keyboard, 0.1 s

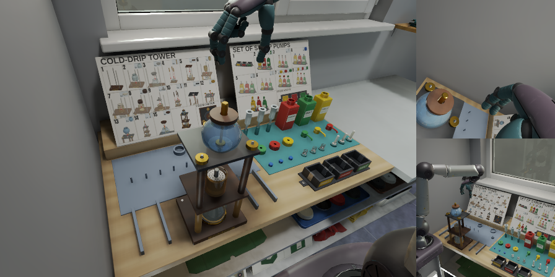R 74 147 449, -3 100 -1, -96 -3 -26, 71, tips 15 3 125, 23 90 126, 6 90 126, -10 40 66, -21 40 59. Base. Camera 1383, 4 63 78, 100 -6 0

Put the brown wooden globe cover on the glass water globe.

> d1 w2
